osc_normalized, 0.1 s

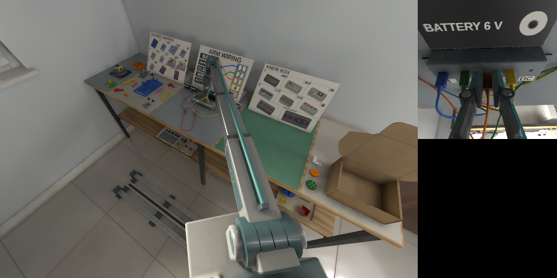R 939 11 857, -33 29 -90, -67 -74 1, 12. Base. Camera 28 156 1561, 60 -11 -79, -19 -98 0

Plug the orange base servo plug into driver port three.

[0.000, -0.001, -0.012, 0.000, 0.000, 0.000, 1.00, 0.000, 0.000, 0.000]
